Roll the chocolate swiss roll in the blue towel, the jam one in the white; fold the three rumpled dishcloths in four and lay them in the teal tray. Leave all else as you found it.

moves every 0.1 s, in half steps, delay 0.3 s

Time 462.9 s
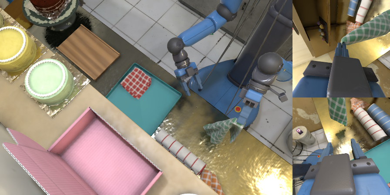C570 R546775352538555426415489448060e587749443 L578727302466560427543579545003e652748364

hold
hold
hold
hold
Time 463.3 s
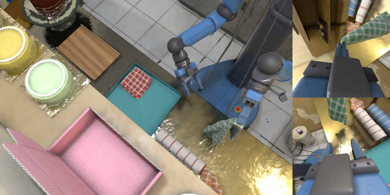C570 R546775352538555426415489448060e587749443 L578727302466560427543579545003e652748364

hold
hold
hold
hold
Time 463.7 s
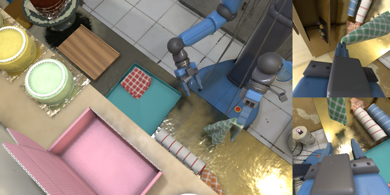C570 R546775352538555426415489448060e587749443 L578727302466560427543579545003e652748364

hold
hold
hold
hold
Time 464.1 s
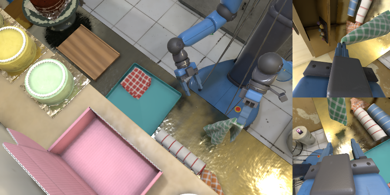C570 R546775352538555426415489448060e587749443 L578727302466560427543579545003e652748364

hold
hold
hold
hold
hold
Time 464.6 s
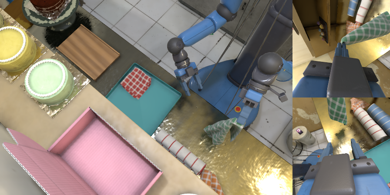C570 R546775352538555426415489448060e587749443 L578727302466560427543579545003e652748364

hold
hold
hold
hold
hold
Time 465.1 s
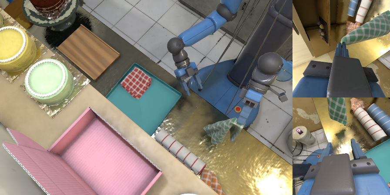C570 R546775352538555426415489448060e587749443 L578727302466560427543579545003e652748364

hold
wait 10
L500498500502496506500
L498498500504490512500
L498498500506486516500
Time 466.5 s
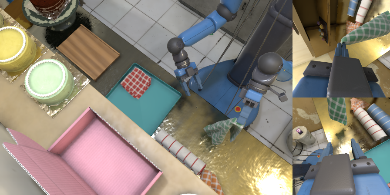C570 R546775352538555426415489448060e587749443 L578727302466560427543579545003e652748364

L498498500506482520500
L500498500508480522500
L500498500508480522500
L498496500508480522500
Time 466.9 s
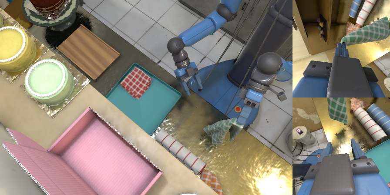C570 R546775352538555426415489448060e587749443 L578726302467559427531580551003e652748364

L498496502508482522500
L498498502508482522500
L498498500506480522500
L498498500506480522500
